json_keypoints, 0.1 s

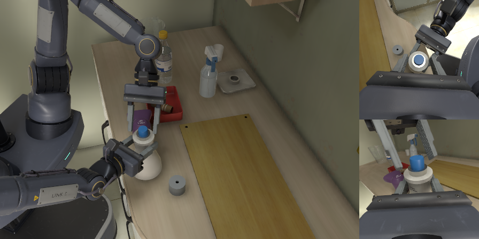R 460 100 120, 25 95 -16, 97 -25 0, 53. L 458 93 181, 16 -59 -79, -97 -25 -1, 60. Base. Camera 801 -516 918, -25 66 -71, 93 37 2
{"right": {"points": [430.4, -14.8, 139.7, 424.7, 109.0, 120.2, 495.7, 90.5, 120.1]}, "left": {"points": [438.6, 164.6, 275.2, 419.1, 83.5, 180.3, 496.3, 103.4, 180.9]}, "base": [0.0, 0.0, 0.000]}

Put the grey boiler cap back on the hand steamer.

{"right": {"points": [430.3, -14.4, 140.4, 429.3, 108.2, 120.7, 490.9, 92.2, 120.6]}, "left": {"points": [439.3, 164.2, 283.0, 419.9, 83.0, 188.1, 497.0, 103.0, 188.6]}, "base": [0.0, 0.1, 0.000]}
